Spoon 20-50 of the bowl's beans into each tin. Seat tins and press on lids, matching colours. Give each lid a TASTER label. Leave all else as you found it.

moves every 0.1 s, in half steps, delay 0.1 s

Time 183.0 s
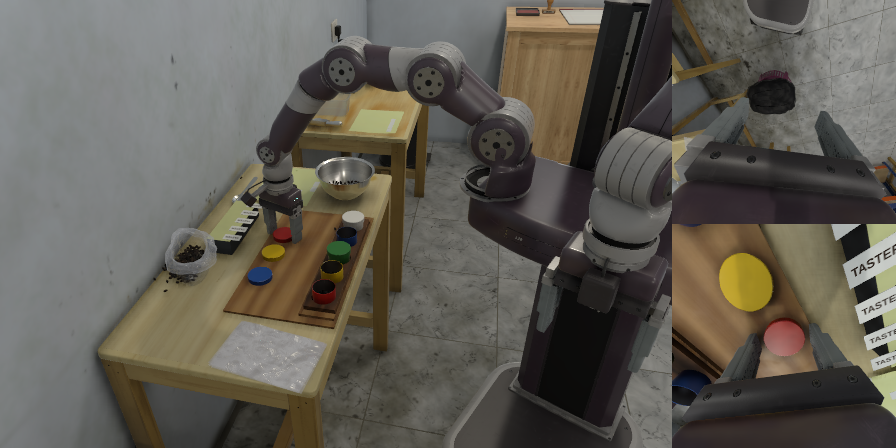C534 R461689524500600500417500556069e505579508 L570622370500600500577500437094e622533405

R502498499500500500460
R502498499500500500460
R502498499500500500460
R502498499500500500490
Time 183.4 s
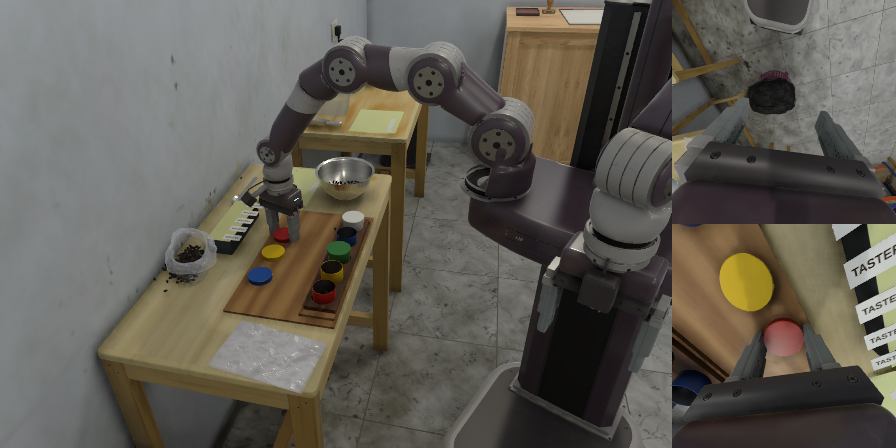C534 R461689524500600500417500556053e505579508 L570622370500600500577500437094e622533405

R502498501500500500490
R502498501500500500490
hold
R502498499
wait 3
R502472499
R503444497500498500500
R509426483500492500500
R519428465500484500500
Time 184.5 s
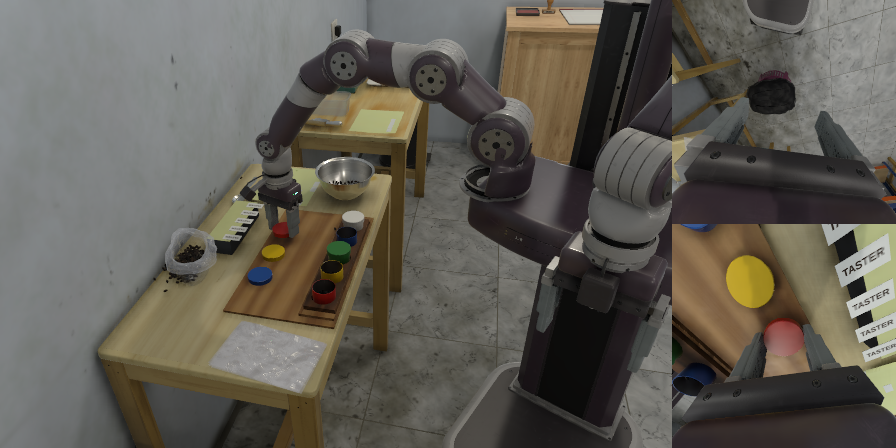C534 R462679523500600500416500554053e508571506 L570622370500600500577500437094e622533404

R530452441500474500500
R541480421499466498500
R544498411499462498500
R543500409499462498500
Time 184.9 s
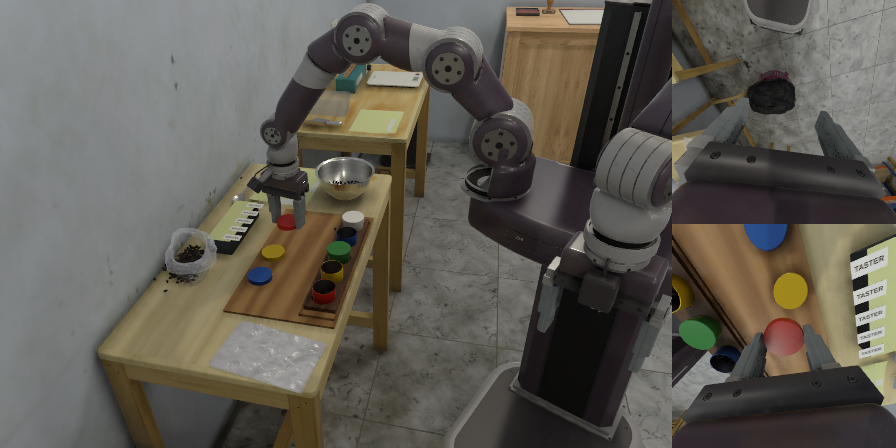C534 R468673510500600500407500536053e512561497 L571622370500600500577500437094e622533405

R543500409498462499500
R543500409498460501500
R543500409498460501500
R544500411498460499500
